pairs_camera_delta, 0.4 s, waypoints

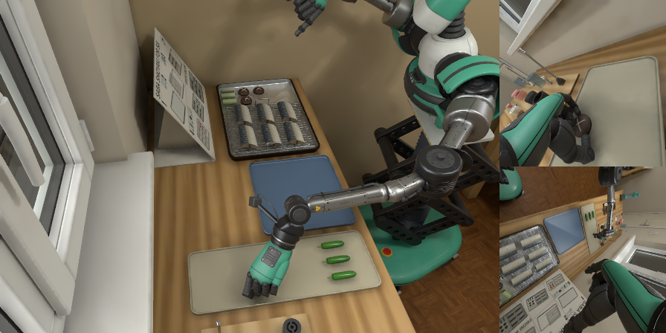R 120 -411 1098, -70 35 63, 17 93 -32, 72, tips 15 -12 123, 15 105 124, 6 43 74, -10 40 66, -21 40 59. L 26 287 975, -2 72 69, 59 -55 59, 24, tips 16 -20 107, 16 -75 108, 6 -43 73, -10 -40 65, -21 -39 59. Base. Camera 890, 0 -72 -70

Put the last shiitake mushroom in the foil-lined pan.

R: position x=+0 y=+0 z=+0 | L: position x=+0 y=-15 z=-14 grip=-16 thumb thumb_x=+0 thumb_y=-3 thumb_z=-1 index index_x=+1 index_y=+5 index_z=-1 middle middle_x=+0 middle_y=+0 middle_z=-5 ring ring_x=+0 ring_y=+0 ring_z=-4 little little_x=+0 little_y=+0 little_z=-4 | base forward=+0 left=+0 turn_left=+0.0
